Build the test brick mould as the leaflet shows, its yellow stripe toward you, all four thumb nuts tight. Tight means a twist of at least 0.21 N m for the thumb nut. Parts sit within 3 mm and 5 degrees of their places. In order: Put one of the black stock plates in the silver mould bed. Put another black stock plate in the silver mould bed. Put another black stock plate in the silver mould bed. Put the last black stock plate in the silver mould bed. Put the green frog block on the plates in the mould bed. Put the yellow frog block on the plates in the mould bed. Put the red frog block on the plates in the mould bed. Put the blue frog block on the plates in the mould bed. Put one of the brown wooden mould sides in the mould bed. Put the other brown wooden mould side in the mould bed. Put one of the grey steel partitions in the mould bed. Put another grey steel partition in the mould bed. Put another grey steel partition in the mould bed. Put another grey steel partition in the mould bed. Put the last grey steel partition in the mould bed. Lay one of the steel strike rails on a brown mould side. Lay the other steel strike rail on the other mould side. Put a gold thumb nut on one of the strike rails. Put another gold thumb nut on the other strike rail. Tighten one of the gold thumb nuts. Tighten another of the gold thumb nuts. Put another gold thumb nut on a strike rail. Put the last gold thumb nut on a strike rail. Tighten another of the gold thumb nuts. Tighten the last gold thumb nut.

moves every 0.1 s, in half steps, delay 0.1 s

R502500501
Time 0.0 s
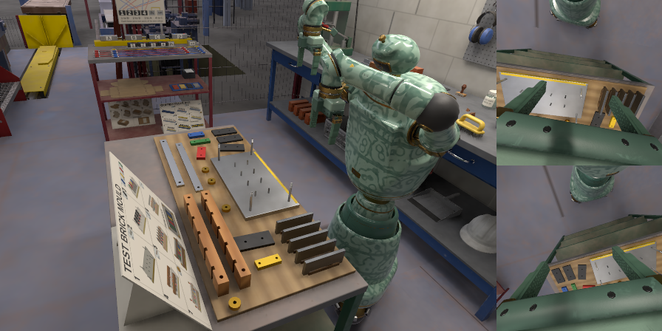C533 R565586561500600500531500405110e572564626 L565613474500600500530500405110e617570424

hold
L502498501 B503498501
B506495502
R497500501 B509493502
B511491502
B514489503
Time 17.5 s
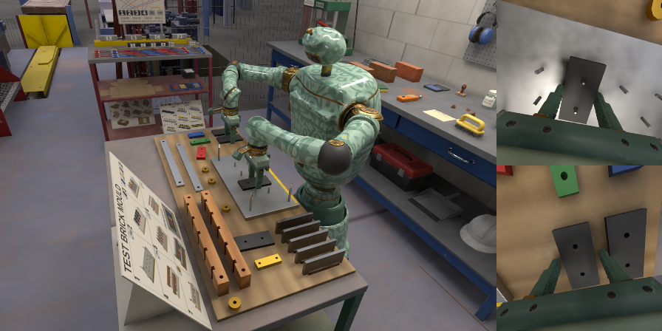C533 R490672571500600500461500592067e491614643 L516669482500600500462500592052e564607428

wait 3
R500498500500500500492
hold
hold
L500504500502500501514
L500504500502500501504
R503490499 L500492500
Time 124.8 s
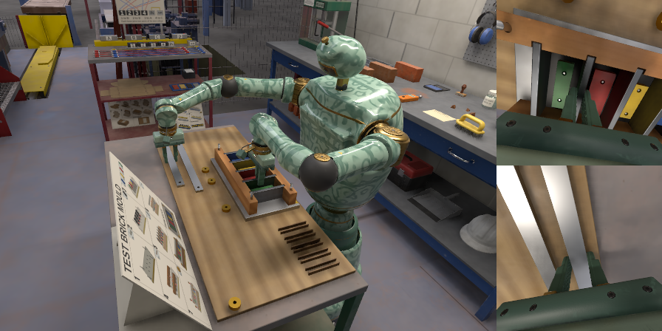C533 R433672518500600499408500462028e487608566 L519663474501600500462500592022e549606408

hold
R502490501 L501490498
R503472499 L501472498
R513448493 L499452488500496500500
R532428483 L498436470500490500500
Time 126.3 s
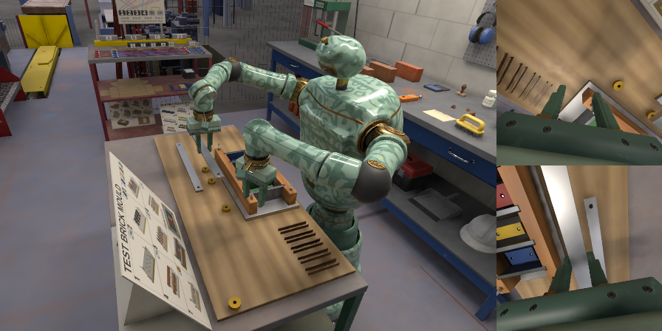C533 R474644494500600500408500461028e489590565 L511648424500600500421500561047e574598388

R588464447 L485504398499470502500
R587468448 L486506401497470501500
R579484455 L486506401497470501500
R560506466 L484506400497468501500
R538524479 L483506399497468501500
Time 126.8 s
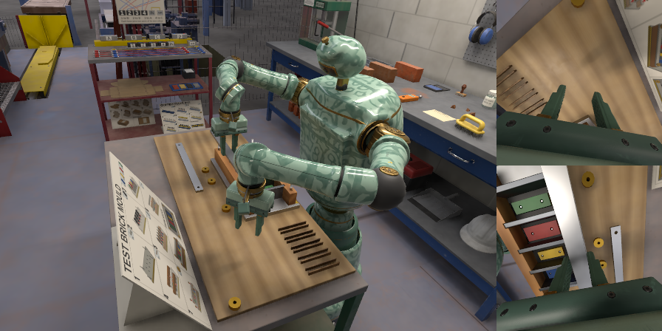C533 R495641482500600500408500462028e491588555 L507650397500600500407500536047e579599385

R518526491 L483506401497470501500
R507518499 L485510402497470501500
L485516402499470502500
L486528409499474502500
L488546424497478501500
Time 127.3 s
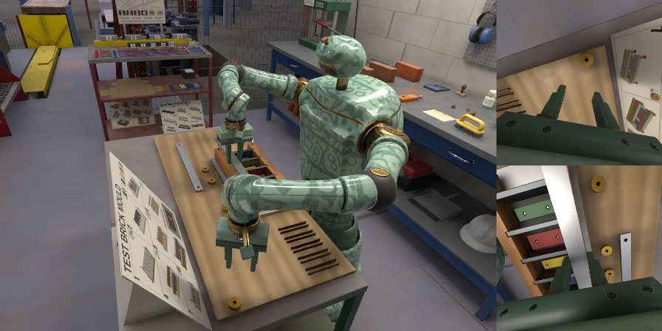C533 R497645481500600500408500461028e490591553 L503654370500600501400500509047e574602387

L490552445497484501500
L495546475497492501500
L498530495
L499514502
L499502502
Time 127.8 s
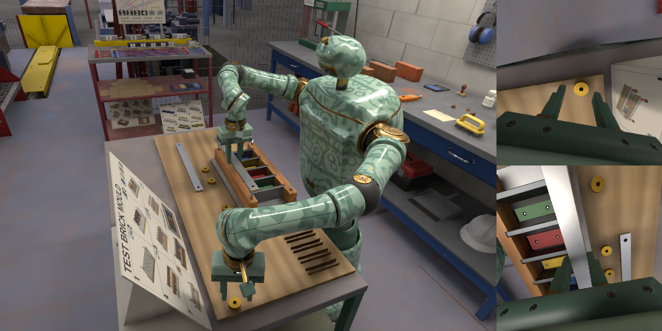C533 R497645481500600500408500461028e490591553 L502665362500600500400500501047e569608389

hold
hold
R502494501
hold
R501494503 L501496503
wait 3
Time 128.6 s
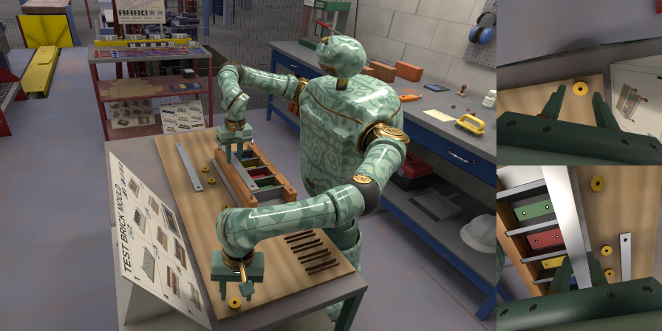C533 R497645481500600500408500461028e490591553 L501665363500600500400500501047e569608389

R501500503498500499500
R500506504496500500500
R500508504
R503508504
R504508500
R503508499
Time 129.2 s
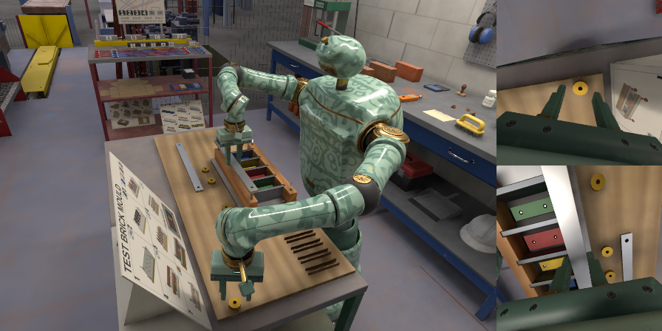C533 R497649482501600498408500461028e489593555 L501665363500600500400500501047e569608389

R502510501
R502514501
R502516501
R502514501
R502512501
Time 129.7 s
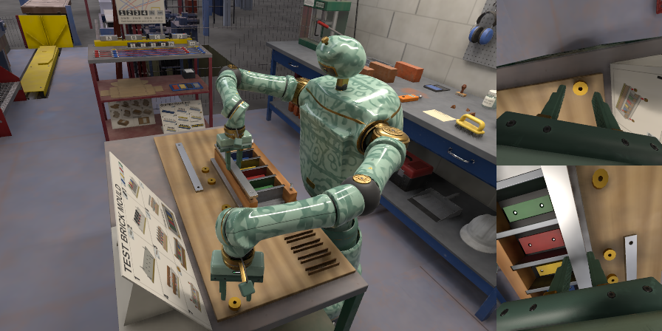C533 R497654482500600498408500462028e489596555 L501665363500600500400500501047e569608389

R502508501498500499500
R502502501
hold
hold
R503502499498500499515
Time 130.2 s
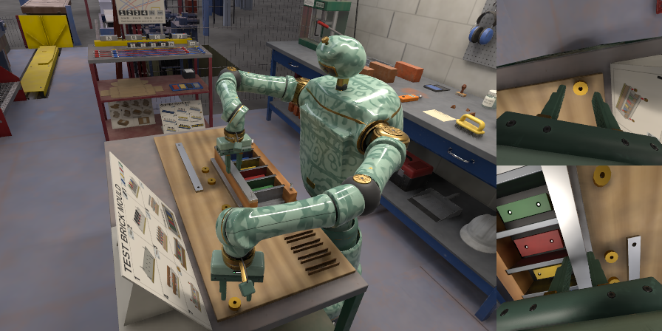C533 R497656482501600498408500461028e489597555 L501665363500600500400500501047e569608389

R503502499498500499510
R502500501
hold
R501488503
R498472504
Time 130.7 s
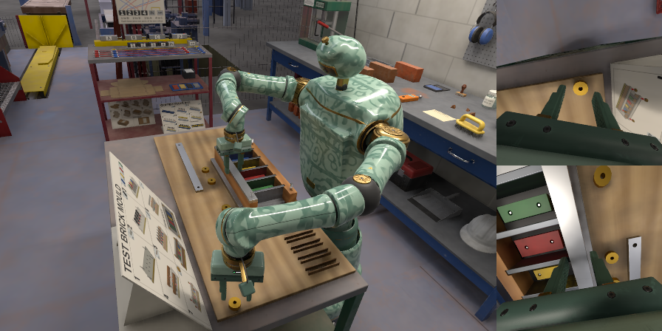C533 R497655482501600497408500461038e489597555 L501665363500600500400500501047e569608390

R482462513
R457460532502500501500
R432474548
R420498558
R414514561502500501508
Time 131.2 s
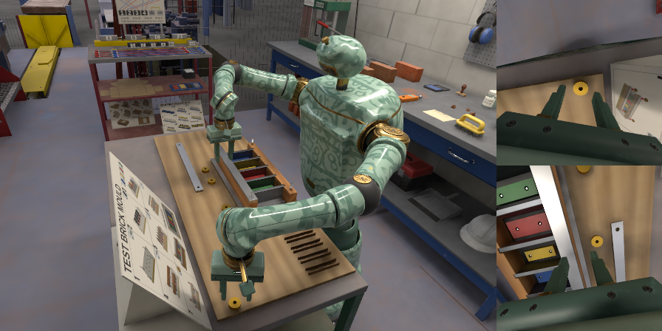C533 R483649491501600498408500461038e489593564 L502665363500600500400500501047e569608390

R417522561
R417526561
R417526561502502501500
R420530558
R428538553502500501500
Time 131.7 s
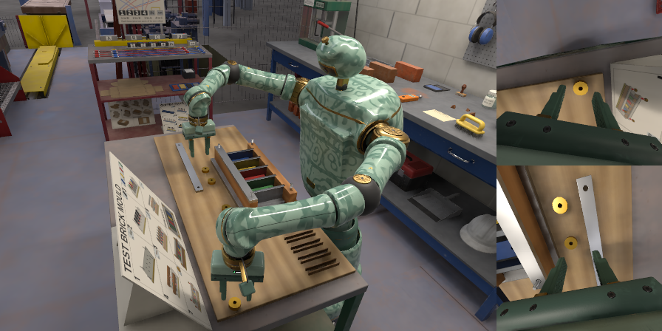C533 R460656507501600499407500462046e488597574 L501665363500600500400500501047e569608389

R445542541
R467542524
R488530510
R499512502
hold
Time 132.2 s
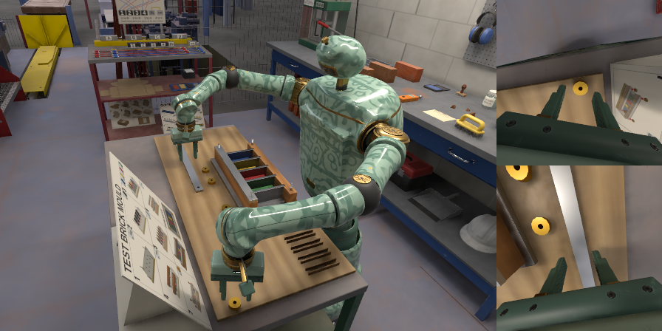C533 R452665512501600499408500462046e487602575 L501665363500600500400500501047e569608389

hold
R500498500
R497508501
R496524500
R496532500
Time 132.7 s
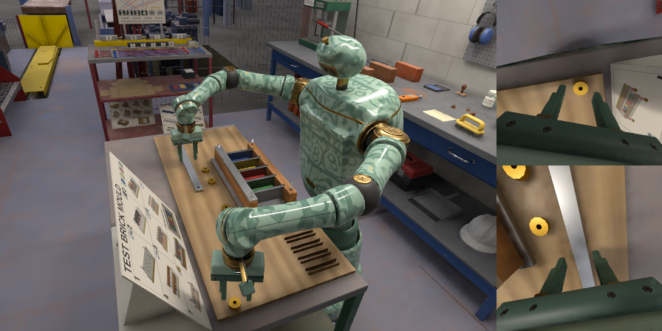C533 R451667512501600499407500462046e487603575 L502665363500600500400500501047e569608390

R497530501
R499520502
hold
R502500501
R502498501500500500474
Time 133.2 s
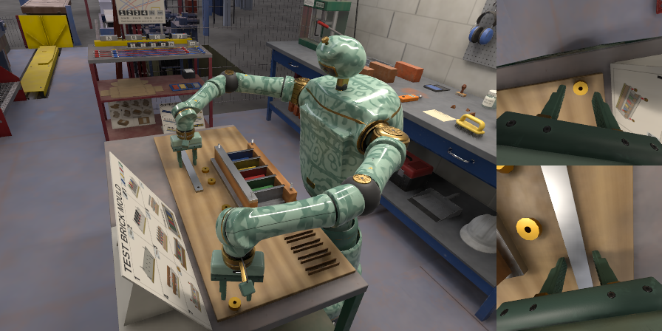C533 R451672512501600499408500462046e487606574 L501665363500600500400500501047e569608389

hold
hold
hold
R502496501
R502482501
R503460499
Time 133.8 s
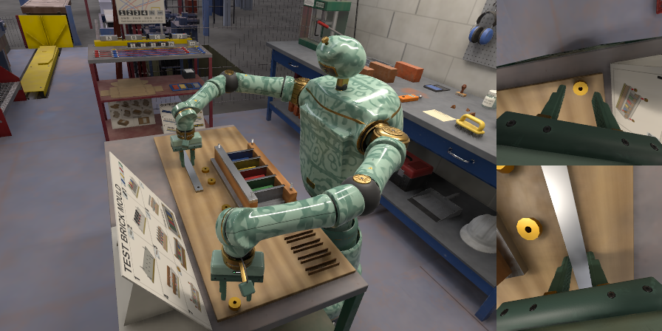C533 R451672513501600499407501462028e487605574 L501665363500600500400500501047e569608389

R516432495
R533412492
R554414487
R573428481
R587442480e507476513
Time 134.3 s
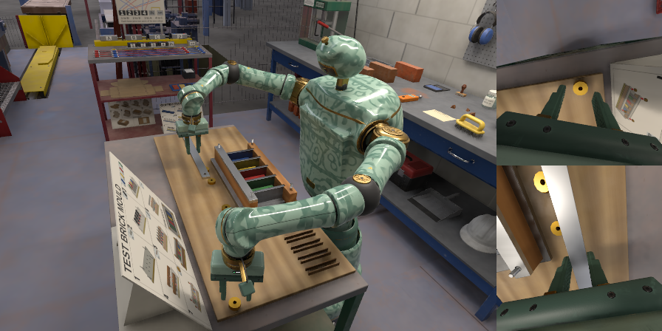C533 R461653510500600500407500462028e489595577 L501665363500600500400500501047e569608390

R594450479
R597458478
R600464477
R601466478
R600468477
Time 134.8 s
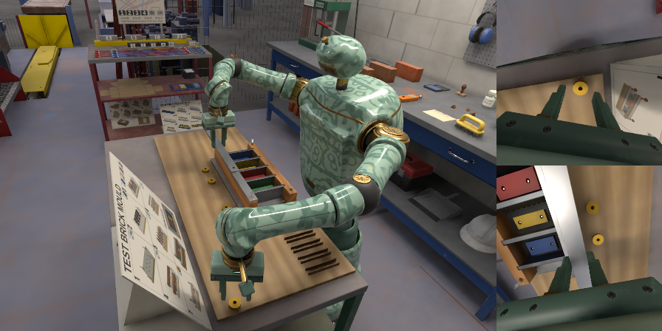C533 R487644505500600500407500462028e490590577 L501665363500600500400500501047e569608390

R600468477498498499500
R602468476
R601470478
R601474478
R600482477
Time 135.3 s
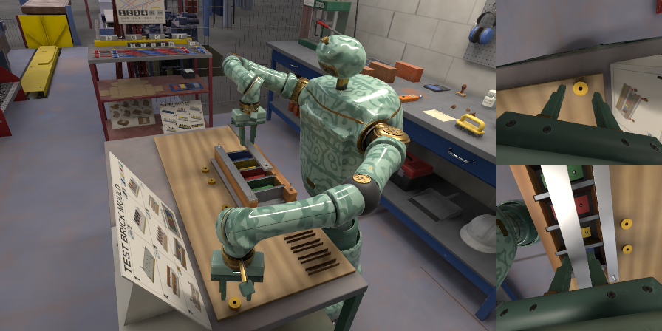C533 R514637499500600500407500462028e490586568 L501665363500600500400500501047e569608390

R597496478
R574520484
R548538491
R522536496
R510526498
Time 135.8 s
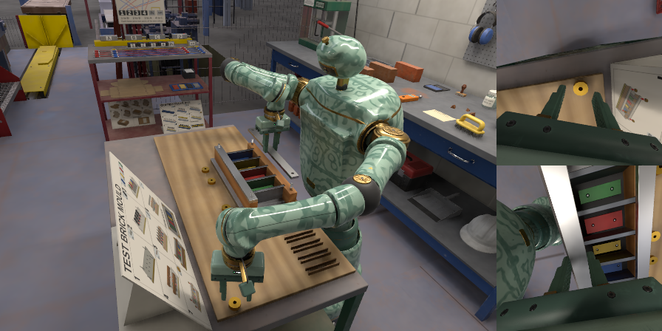C533 R530644496500600500408500462028e490590556 L501665363500600500400500501047e569608390

R504510500
hold
R502494501
hold
L502500501
R501500503 L501510503500502500500
R500506504 L498520504500504500500
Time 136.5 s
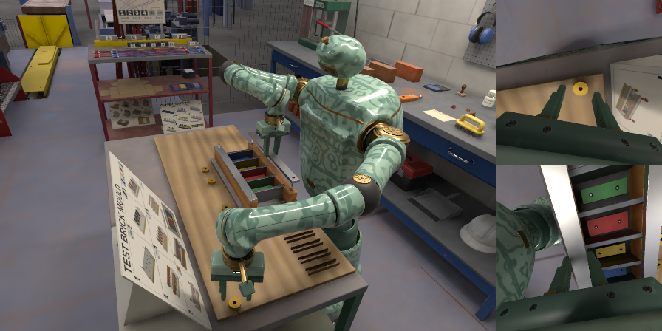C533 R530646496500600500408500461028e490592556 L501666363500600500400500502047e569608390

R498510504 L496528503500504500500
R499510502 L498532504
R502508501 L501526503500502500500
R504508502 L502518501
R504512502500498500500
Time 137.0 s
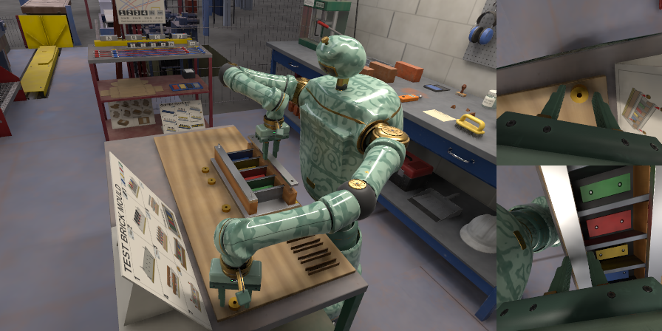C533 R530650496500600500408500462028e489594556 L501673363501600500400501504047e568612390

R502514501 L502500501
R502514501
R502514501 L502498501
R502512501
R501510503
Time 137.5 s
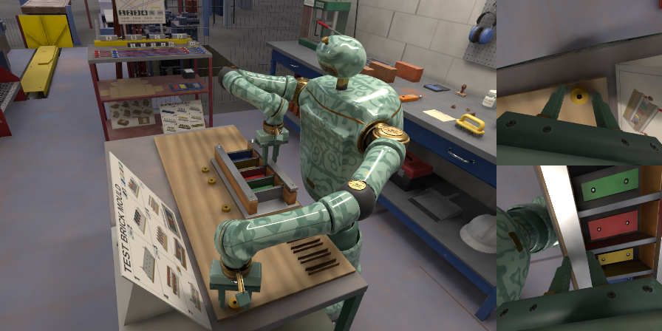C533 R530655496501600499408500461028e489597556 L501673363500600500400500504047e568612390

R501510503
L500500500500500500473
R501510503502500501500
hold
hold
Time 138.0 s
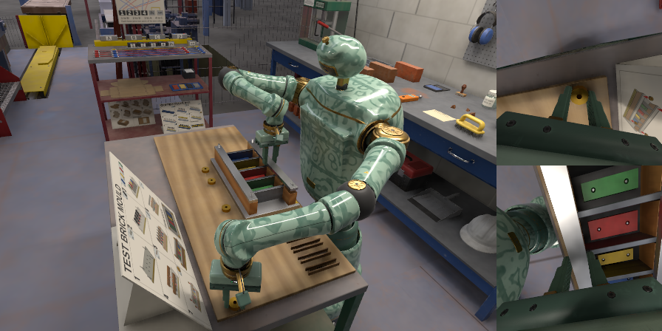C533 R530655496500600499408500461028e489597556 L501673363501600500400501504027e568612390

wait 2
L500498500500500500490
R501508503
R501502503
R501494503
hold
R500494500
R501496498
hold
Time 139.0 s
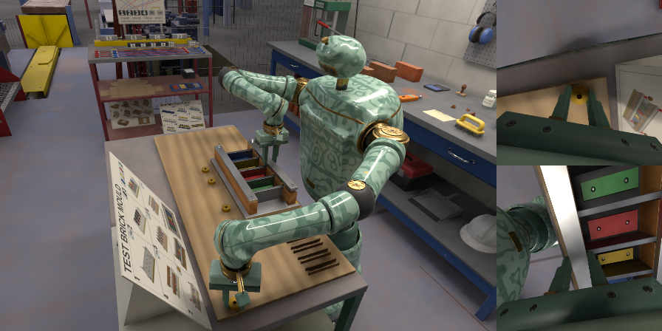C533 R530655496500600500408500461028e489597556 L501673363501600500400501504027e568612390

R503494499
R504494500
R504494502
R504494502498498499500
R503496504
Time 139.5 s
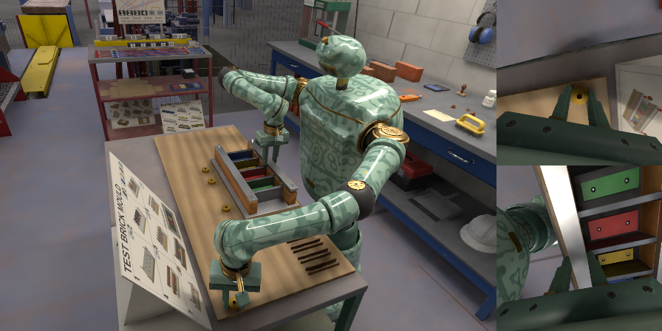C533 R530655496500600500408500461028e489597556 L501673363501600500400501504027e568612390

R503496504500498500500
R501496503500500500500
R499496502
R500500500
R503506499
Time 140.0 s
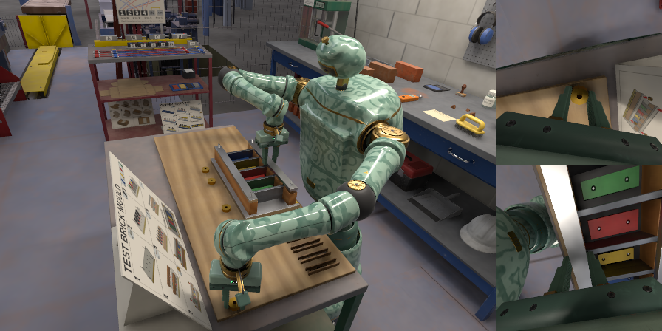C533 R530655496500600500408500461028e489597556 L501673363501600500400501504027e568612390

R503504499
hold
hold
R502504501498500499514
R502504501498500499510
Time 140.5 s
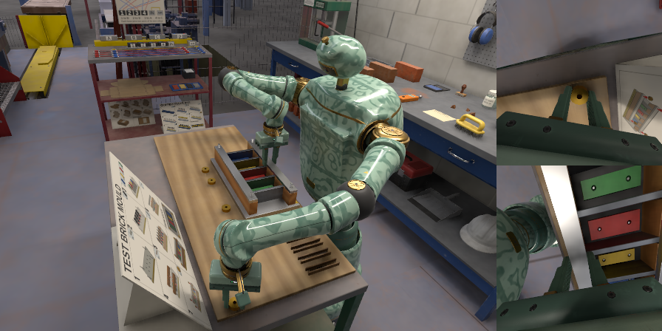C533 R530656496500600500408500461041e488597556 L501673363501600500400501504027e568612390

hold
hold
R502492501 L501488503
R500476500 L501472503
R486458497500490500500 L506452514500498500500
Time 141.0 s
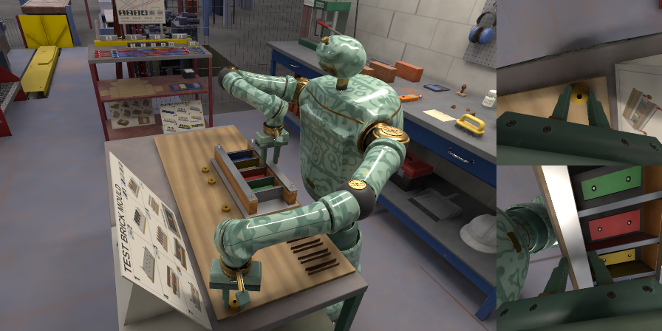C533 R530654496501600500408500461038e489596556 L501671363500600500400500504027e568611390

R463446492499476502500 L514436539500492500500
R438450488499462502500 L522434563500488500500
R418470485500448500500 L528446582500484500500
R405490483502440501509 L531458593503482499500
R400500480502438501500 L533466598503482499500
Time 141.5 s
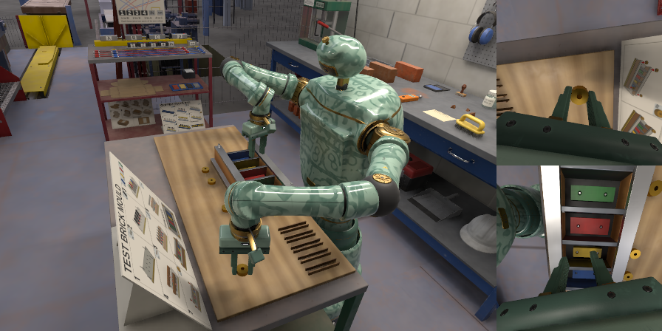C533 R512645492501600499430500429040e490588562 L506656380500600499400500493027e579603384

R403506479499438502500 L534470601503482499500
R403510479499438502500 L534472601501482498500
R404518482501440503500 L534472601501480498500
R406528481501442503500 L534472601503480499500
R421544484499450502500 L534472601503482499500
